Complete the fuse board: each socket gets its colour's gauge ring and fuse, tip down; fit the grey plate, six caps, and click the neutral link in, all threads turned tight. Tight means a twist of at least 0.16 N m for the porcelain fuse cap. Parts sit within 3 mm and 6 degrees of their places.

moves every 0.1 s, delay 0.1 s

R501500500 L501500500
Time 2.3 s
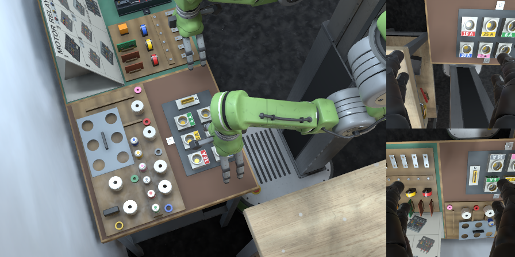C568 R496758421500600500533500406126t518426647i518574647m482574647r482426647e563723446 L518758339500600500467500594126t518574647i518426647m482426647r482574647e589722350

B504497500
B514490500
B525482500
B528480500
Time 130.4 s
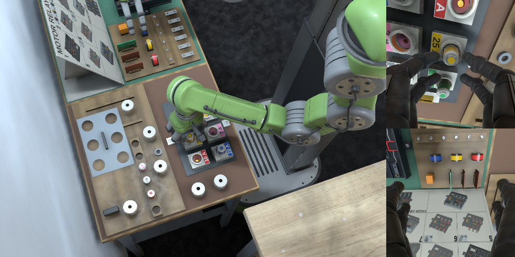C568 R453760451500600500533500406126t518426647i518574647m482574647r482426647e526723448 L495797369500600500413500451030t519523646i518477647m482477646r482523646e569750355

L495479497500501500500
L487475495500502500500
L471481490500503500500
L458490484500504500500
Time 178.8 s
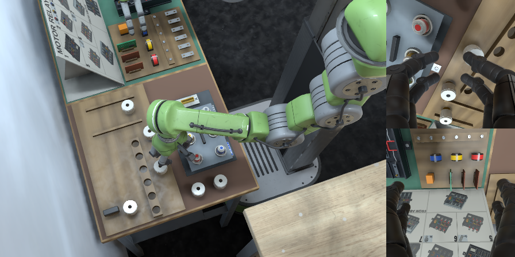C568 R453760451500600500533500406126t518426647i518574647m482574647r482426647e526723448 L480789346501600501433501426033t519525647i518476647m482476646r482524647e551749351

L491515492499492501500
L499510498
L501503500500499501500
hold
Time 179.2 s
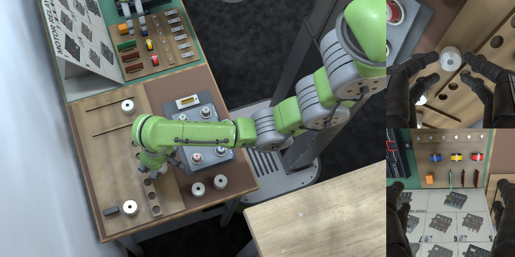C568 R453760451499600500533500406126t518426647i518574647m482574647r482426647e527723448 L475794342500600500441500419033t519525647i518476647m482476646r482524647e550749351

L501500500500500501500
hold
hold
L502504501
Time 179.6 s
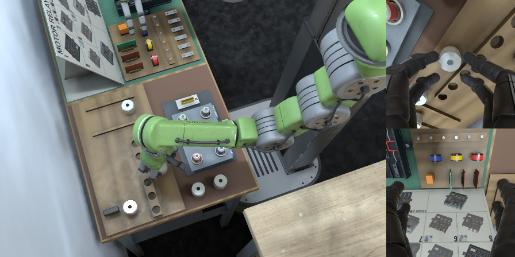C568 R453760451500600500533500406126t518426647i518574647m482574647r482426647e526723448 L475794342499600501441500419033t519525647i518476647m482476646r482524647e550750351

L502509501
L502512500
L501511500500500500500
L501509500
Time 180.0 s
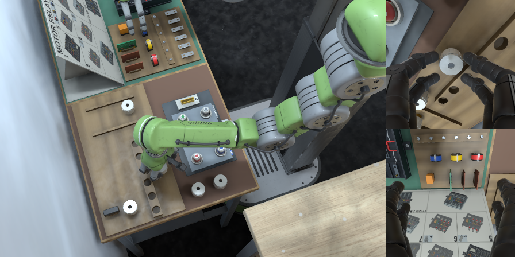C568 R453760451500600500533500406126t518426647i518574647m482574647r482426647e526723448 L475798342500600501441500419033t519525647i518476647m482476646r482524647e551750351

L501505500
hold
L501500500
hold
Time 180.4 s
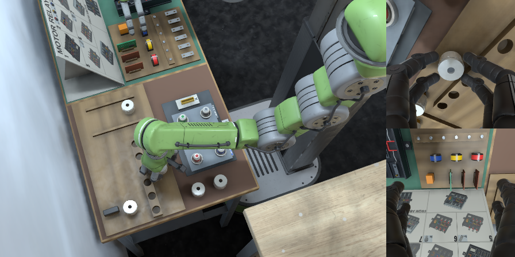C568 R453760451500600500533500406126t518426647i518574647m482574647r482426647e526723448 L475800342500600500441500419033t519525647i518476647m482476646r482524647e551751351

hold
Lt500496500i500503500m500502500r500497500
Lt500494500i500505500m500505500r500495500
Lt500494500r500495500
Lt500495500i500505500m500505500r500495500
Lt500498500i500501500m500501500r500499500
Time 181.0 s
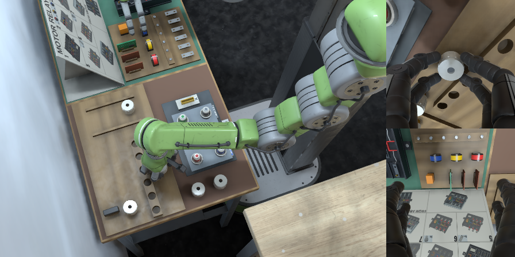C568 R453760451500600500533500406126t518426647i518574647m482574647r482426647e526723448 L475800342500600500441500419023t519519647i518480647m482480646r482520647e551751351

Lt500495498i500506498m500506498r500494498
Lt500492496i500511496m500511496r500489496
Lt500491497i500512496m500512496r500488496
Lt500492497i500512496m500512496r500488496
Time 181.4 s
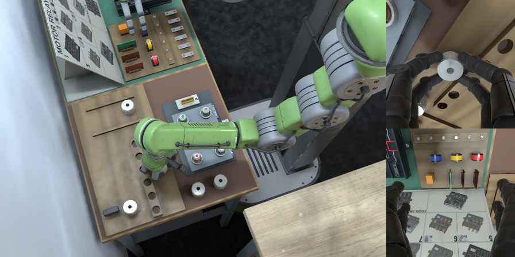C568 R453760451500600500533500406126t518426647i518574647m482574647r482426647e526723448 L475801342500600500441500419018t519516646i518482646m482482646r482517646e551751351

hold
Li500512496
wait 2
L501491500
L501480500
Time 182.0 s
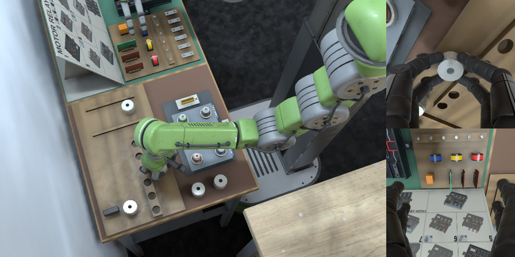C568 R453760451500600500533500406126t518426647i518574647m482574647r482426647e526723448 L475799342500600501441500419017t519516646i518483646m482483646r482517646e551750351

L501466500500496500500
L504458500500490499500t499492497i500512495m500512496r500487495
L512465503500475499500t499491496i500514494m500513495r500485494
L521479506500459500500t499489496i500516494m500515494r500483494
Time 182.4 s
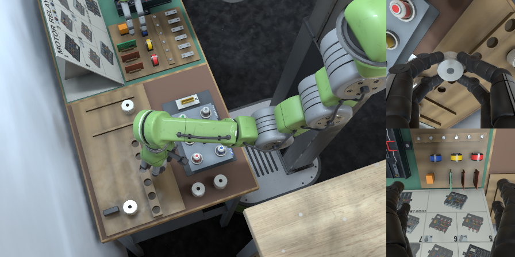C568 R453760451500600500533500406126t518426647i518574647m482574647r482426647e526723448 L477785343500600500457500410016t519516646i518483645m482483646r482517646e550748351

L528490508500450500500i500517493m500516493r500483492
L530495508500447499500r500483493
L531498508500446499500
L531499509501447499500
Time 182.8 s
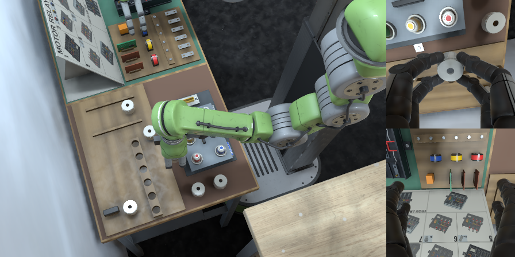C568 R453760451500600500533500406126t518426647i518574647m482574647r482426647e526723448 L489781346499600500532500405016t519515646i518483645m482484645r482516646e561747353

L531500509501447499500
L531500508500447499500i500516494m500515495r500484494
L531500508500447500500
L531501509501447500500
